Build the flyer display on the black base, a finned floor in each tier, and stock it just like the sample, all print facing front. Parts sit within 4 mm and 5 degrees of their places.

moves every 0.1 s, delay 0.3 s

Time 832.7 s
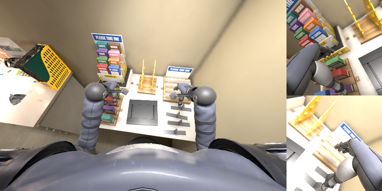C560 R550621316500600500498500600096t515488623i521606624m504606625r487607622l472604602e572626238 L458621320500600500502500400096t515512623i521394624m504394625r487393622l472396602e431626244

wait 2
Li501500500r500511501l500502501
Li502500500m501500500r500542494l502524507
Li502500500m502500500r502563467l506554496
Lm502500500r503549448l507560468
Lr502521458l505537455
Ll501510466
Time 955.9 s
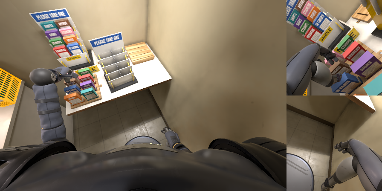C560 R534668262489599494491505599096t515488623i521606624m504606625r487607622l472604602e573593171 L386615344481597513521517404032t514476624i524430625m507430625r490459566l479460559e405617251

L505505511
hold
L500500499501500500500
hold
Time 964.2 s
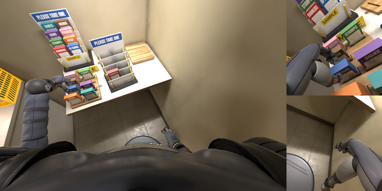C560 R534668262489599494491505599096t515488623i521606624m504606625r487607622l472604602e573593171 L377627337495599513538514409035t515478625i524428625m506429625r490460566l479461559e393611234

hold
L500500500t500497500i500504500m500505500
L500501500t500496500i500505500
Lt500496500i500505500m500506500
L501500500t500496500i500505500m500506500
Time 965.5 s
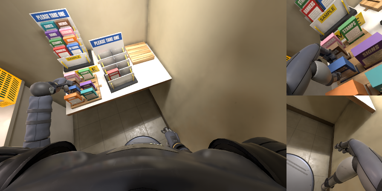C560 R534668262489599494491505599096t515488623i521606624m504606625r487607622l472604602e573593171 L377631337494599513538514409023t515474625i524437626m507437625r490460566l479461559e394611233

L508447503r500500497l500500498
L509447504r500499497l500500498
L514451505
L522456508r500499497l500499498
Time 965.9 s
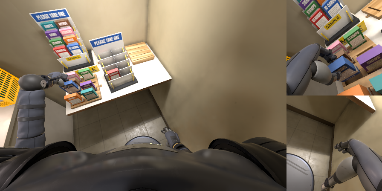C560 R534668262489599494491505599096t515488623i521606624m504606625r487607622l472604602e573593171 L378619338494599513538514409020t515473625i524437626m506437626r490460562l479460556e389608238

L534468513500499499500
L544478517
L549484519499499500500m500508497r500499499l500499499
L550484519499498500500
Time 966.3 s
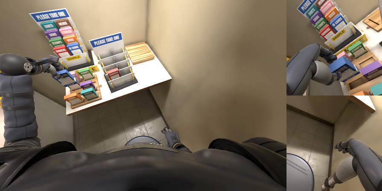C560 R534668262489599494491505599096t515488623i521606624m504606625r487607622l472604602e573593171 L383597340494599513538514409020t515473625i524437626m506438626r490459559l479460553e384601251

L550484519
L549484519500499499500
L549485518
L550486519500499499500e529488538
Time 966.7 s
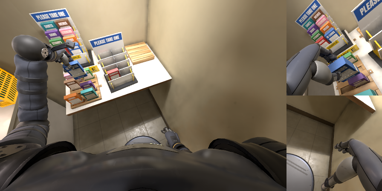C560 R534668262489599494491505599096t515488623i521606624m504606625r487607622l472604602e573593171 L402588347494599512540513409020t515473625i524437626m506438626r490458557l478458551e389597269

L551489519e519478534
L551493519500499500500e510470531
L550497519500498500500e512470529
L550500519e522477527
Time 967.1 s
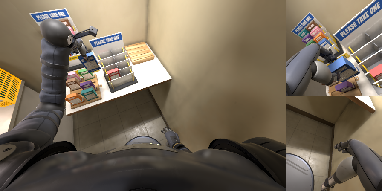C560 R534668262489599494491505599096t515488623i521606624m504606625r487607622l472604602e573593171 L423581355495599511542513410020t515473625i524437626m506438626r490458556l478458551e401593287

L550505519500499499500e532488523
L548512518500499499500e536497517
L539523514
L527532510
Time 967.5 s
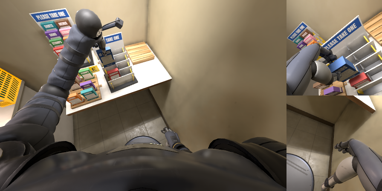C560 R534668262489599494491505599096t515488623i521606624m504606625r487607622l472604602e573593171 L448579365494599511544512411020t515473625i524437626m506438626r490458556l478458551e408581300

L514532505
L505525502
L501513500
hold
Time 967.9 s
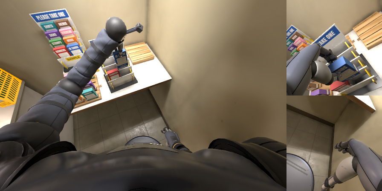C560 R534668262489599494491505599096t515488623i521606624m504606625r487607622l472604602e572593171 L464587371494599510545512412020t515473625i524437626m506438626r490458556l478458551e420583304

L500499499500499500500
hold
L500500500
L500501500
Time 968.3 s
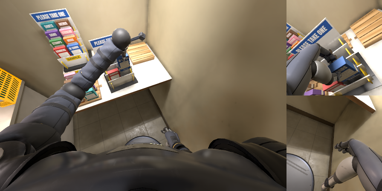C560 R534668262489599494491505599096t515488623i521606624m504606625r487607622l472604602e573593171 L467595372495599511545512412020t515473625i524437626m506438626r490458556l478458551e421587303

L500506501499500501500
L499513501498500501500
L499518501
L499521501499500500500
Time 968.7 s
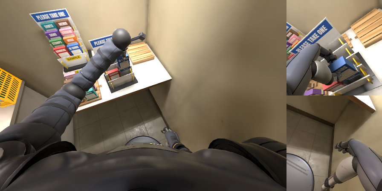C560 R534668262489599494491505599096t515488623i521606624m504606625r487607622l472604602e573593171 L467596372495599511546512412020t515473625i524437626m506438626r490458556l478458551e422587303

L500523500
L500524500e496508494
L500524500
L500522500
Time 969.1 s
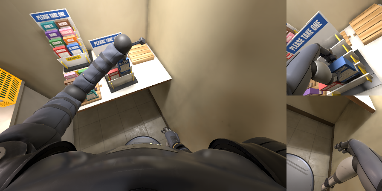C560 R534668262489599494491505599096t515488623i521606624m504606625r487607622l472604602e573593171 L466603372494599508546510412020t515473625i524437626m506438626r490458556l478458551e422590301

L500517499
L500512499
L500506500
L500501500
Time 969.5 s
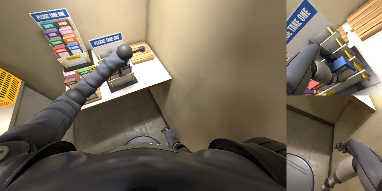C560 R534668262489599494491505599096t515488623i521606624m504606625r487607622l472604602e573593171 L466613372494599508546510412020t515473625i524437626m506438626r490458556l478458551e421593298

hold
hold
L500501500t500492498i500503499m500504498
Lt500501500i500501500m500501500
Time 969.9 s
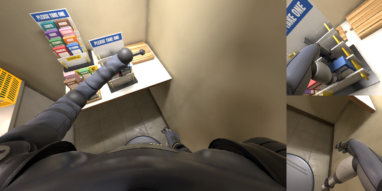C560 R534668262489599494491505599096t515488623i521606624m504606625r487607622l472604602e573593171 L466617372494599508546510412020t515473625i524437626m506438626r490458556l478458551e421595297

Lt500501500i500498500m500498500
L500499500t500502500i500497500m500497500
L500490500t500503500i500496500m500496500
L498478500t500505500i500494500m500494500r500501502l500501501
L491467500t500502500l501502505
L482462501500501500500r500501506l500501503
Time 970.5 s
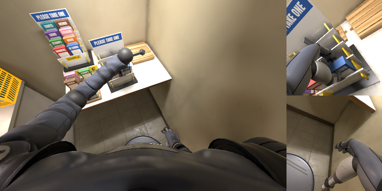C560 R534668262489599494491505599096t515488623i521606624m504606625r487607622l472604602e573593171 L466617372494599508546510412025t515475625i524435626m506435626r490458556l478458551e421595297

L474460502t500499500r500501504l501502503e482481506
L469459502501501500500l501502503e478479504
L466459502501501500500t500499500r500500502
L466459502r500500502l500500502
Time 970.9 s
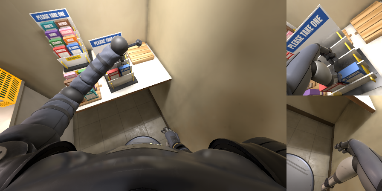C560 R534668262489599494491505599096t515488623i521606624m504606625r487607622l472604602e572593171 L461602373494599508545510411034t515478625i524430626m506430626r490460561l478460555e418590300

L466459502500501500500r500500502
L465461502r500500502l500500501
L462466503501501500500r500500502l500500501
L457472503501502500500
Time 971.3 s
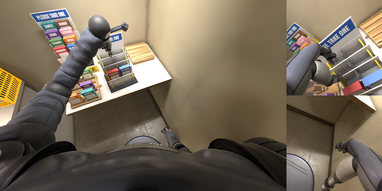C560 R534668262489599494491505599096t515488623i521606624m504606625r487607622l472604602e573593171 L446584374494599509544511411033t515477625i524429626m506430626r490460564l479461558e409582301

L453482503
L451494503501501500500
L458516503501501500500e474505477
L466535502
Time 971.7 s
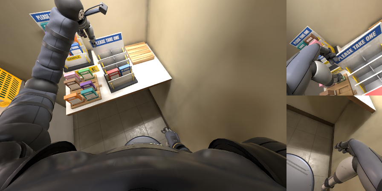C560 R534668262489599494491505599096t515488623i521606624m504606625r487607622l472604602e573593171 L429571375494599511542512410033t515477625i524429626m506430626r490460566l479461559e401574299

L472544502500501501500
L474546502t500501500i500499500m500499500
L474546502501501500500
L474546501501501500500t500503500i500498500m500497500
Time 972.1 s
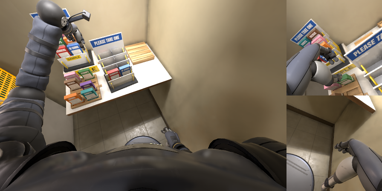C560 R534668262489599494491505599096t515488623i521606624m504606625r487607622l472604602e573593171 L412580376495599511541512410033t515477625i524429626m506430626r490460566l479461559e390576291

L474546501501501500500
L474546501
L474545502
L475544502501501500500
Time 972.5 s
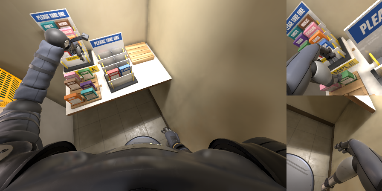C560 R534668262489599494491505599096t515488623i521606624m504606625r487607622l472604602e573593171 L401600377494599512539513409036t515479625i524428626m506427626r490460566l479461559e385583280

L481541501e497507488
L487536500t500497499i500502499m500501499
L494528500i500502500m500503500
L499521500t500498500i500501500m500502500
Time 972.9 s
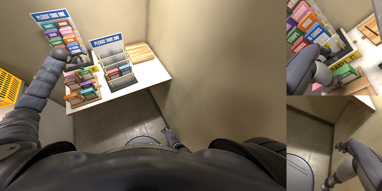C560 R534668262489599494491505599096t515488623i521606624m504606625r487607622l472604602e573593171 L389619377495599513538514409038t515480625i524427626m506426626r490460566l479461559e383588272

L501512500
L501504500
hold
hold
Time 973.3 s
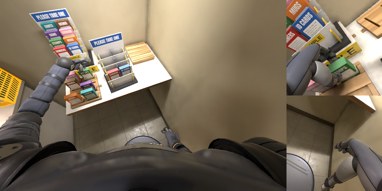C560 R534668262489599494491505599096t515488623i521606624m504606625r487607622l472604602e573593171 L387630377495599513538514409034t515477624i524429626m506429625r490460566l479461559e383591269

L500500500t500495500i500506500m500505500
L500501500
L500500500t500495500i500506500m500506500
Lt500495500i500506500m500506500
Lt500500499i500501500m500506500
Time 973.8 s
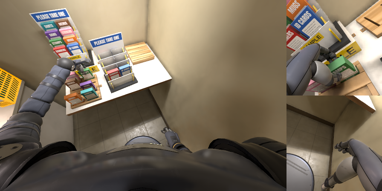C560 R534668262489599494491505599096t515488623i521606624m504606625r487607622l472604602e573593171 L387631377495599513538514409028t515475625i524432626m506431626r490460566l479461559e384591269

Lt500496499i499502499m500502499
Lt501489497i499504498m500503498r500500498l500499499
L501498500t501483496i499507498m499504497r500500497l501499497
L501488500m499506497
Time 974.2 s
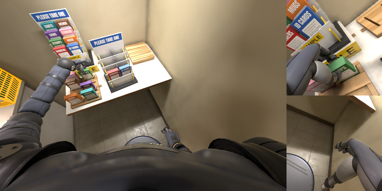C560 R534668262489599494491505599096t515488623i521606624m504606625r487607622l472604602e573593171 L387631377495599513538514409023t515474625i524436626m507436626r490460566l479461559e384591269

L502476500i499508498r500500497l501499498
L507464499r500500497l500500498
L513455498l500500498
L516449498500499500500r500500497l500500498
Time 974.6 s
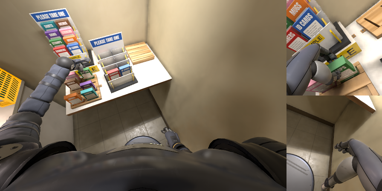C560 R534668262489599494491505599096t515488623i521606624m504606625r487607622l472604602e573593171 L388628377495599513538514409021t515471624i524436625m506436625r490460563l479460556e384591269

L516448498
L516448498499499500500r500499497l500499498
L516448497e501482518
L517448497
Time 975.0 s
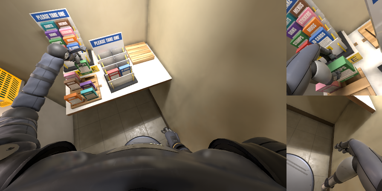C560 R534668262489599494491505599096t515488623i521606624m504606625r487607622l472604602e573593171 L392611377494599513539514409021t515472624i524436625m506436625r491460560l479460554e382586273

L517448498r499499499l500499499
L517448498500499500500
L517449498
L516449498r500498499l500500499
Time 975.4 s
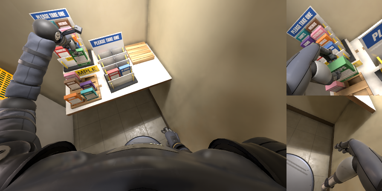C560 R534668262489599494491505599096t515488623i521606624m504606625r487607622l472604602e573593171 L400586376494599513540514409021t515472624i524436625m506436625r491459557l479459552e383579280

L517449498499499500500
L519449497
L522456497
L529484496500499499500
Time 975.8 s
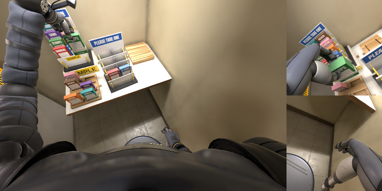C560 R534668262489599494491505599096t515488623i521606624m504606625r487607622l472604602e573593171 L407564375494599512541514410021t515472624i524436625m506436625r490457556l478458551e387571290

L535515495500498499500e511508506
L535535496
L532541496499499500500
L531544496499499500500
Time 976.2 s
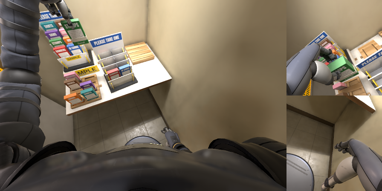C560 R534668262489599494491505599096t515488623i521606624m504606625r487607622l472604602e572593171 L418552373495599512542513410021t515472624i524436625m506436625r490457556l478458551e394562300

L531543496500499500500
L530541496500499500500
L527538496
L521530496499499499500
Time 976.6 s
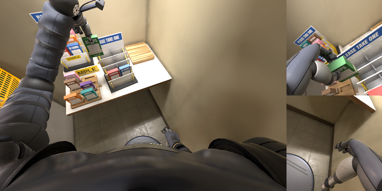C560 R534668262489599494491505599096t515488623i521606624m504606625r487607622l472604602e573593171 L432570372494599511544512411021t515472624i524436625m506436625r490457556l478458551e399572299

L515520497
L507510499500499500500
hold
hold
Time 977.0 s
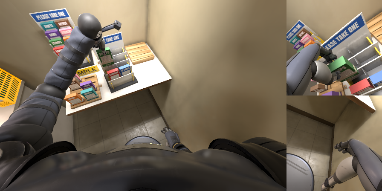C560 R534668262489599494491505599096t515488623i521606624m504606625r487607622l472604602e573593171 L443585370495599510545511412021t515472624i524436625m506436625r490457556l478458551e404581298

hold
L500503499500499498500
L500508499500499497500
L500513500500499497500
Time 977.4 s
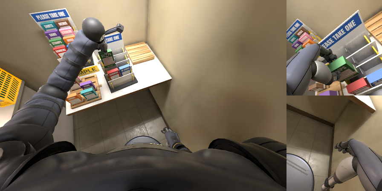C560 R534668262489599494491505599096t515488623i521606624m504606625r487607622l472604602e573593171 L444587370494599510546512412021t515472624i524436625m506436625r490457556l478458551e405583298

L500515500e496506494
L499518500e495506493
L499519501
L500521500
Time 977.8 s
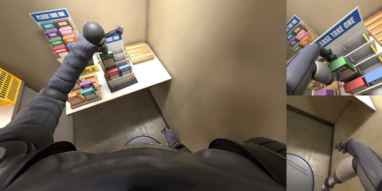C560 R534668262489599494491505599096t515488623i521606624m504606625r487607622l472604602e573593171 L444591370498599510548510413021t515472624i524436625m506436625r490457556l478458551e405585296

L500523499
L500521499
L500518500
L500514500501500500500
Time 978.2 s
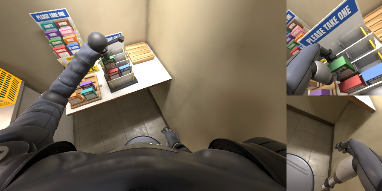C560 R534668262489599494491505599096t515488623i521606624m504606625r487607622l472604602e573593171 L444600370498599510548510413021t515472624i524436625m506436625r490457556l478458551e403588293

L500510499
L501504499
hold
hold
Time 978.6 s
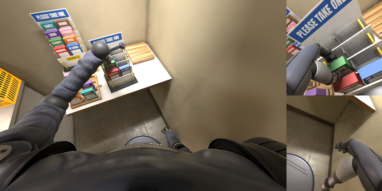C560 R534668262489599494491505599096t515488623i521606624m504606625r487607622l472604602e573593171 L444607370498599511548511413021t515472624i524436625m506436625r490457556l478458551e403592290

L500500500
Lt501489497i499506499m500504499
L500501500t500496499i500502499m500501499
Lt500501500i500499500m500499500
Lt500502500i500498500m500498500
L500498500t500503500i500497500m500497500
L500489500t500504500i500496500m500496500
L498480498i500496500r500502504l500501504
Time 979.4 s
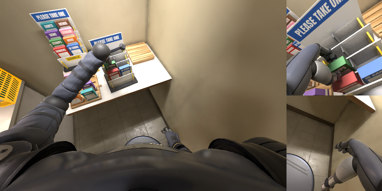C560 R534668262489599494491505599096t515488623i521606624m504606625r487607622l472604602e573593171 L444608370498599511548511413023t515473625i524435625m506435625r490457556l478458551e403592290

L488479490500501500500m500498500r500501503l500501503
L475483480500501501500r500502506l501502505e474492486
L465494473500501501500t501500500r500501504l500500503
L460504469500502501500r500500504l500499503
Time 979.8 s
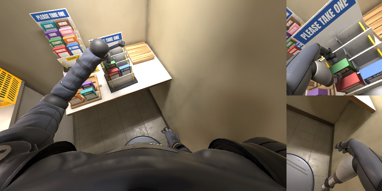C560 R534668262489599494491505599096t515488623i521606624m504606625r487607622l472604602e573593171 L444604370498599511547511413031t514477624i524431626m506431625r490457557l478459552e403591291

L460513468r500500502l500500502
L461516469500502501500r500500502
L461518470500502501500r500500502
L461518469500502501500t500501500i500498500m500498500r500500502l501500501
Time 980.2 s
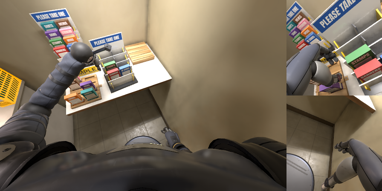C560 R534668262489599494491505599096t515488623i521606624m504606625r487607622l472604602e573593171 L428601357497599512545512411032t515477624i524430626m506430625r490459563l478459557e390589280

L461519469r500501501e465467448
L461518469500502500500t500503500i500497500m500497500r500501501e467454449
L460518469500502501500t500502500l500501501e471440453
L461517470500502501500e477420465
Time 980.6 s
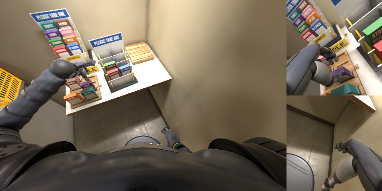C560 R534668262489599494491505599096t515488623i521606624m504606625r487607622l472604602e573593171 L411609344496599512542513410034t515477624i524429626m506429625r490459566l478460558e374584258

L464517472501502501500e487402485
L467517473500502501500e498409499
L473519478e503446502
L481521485t500498500i500502500m500502500
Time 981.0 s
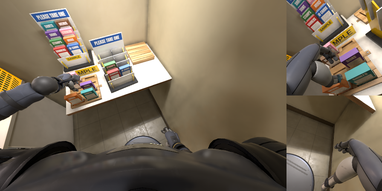C560 R534668262489599494491505599096t515488623i521606624m504606625r487607622l472604602e573593171 L396616332495599513540514409038t515479624i524427626m506427625r490460566l479461559e361558239

L489522492500500500500t500495500i500503500m500501500r500500499
L495521497t500498500i500502500m500501500r500499500
L499514499m500501500
hold
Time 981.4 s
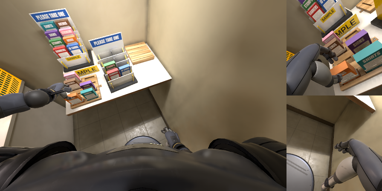C560 R534668262489599494491505599096t515488623i521606624m504606625r487607622l472604602e572593171 L384626322495599513538514409036t515478624i524428626m506428625r490460566l478461559e361533238

Lt500501500
L501500500r500501500
hold
L500500500
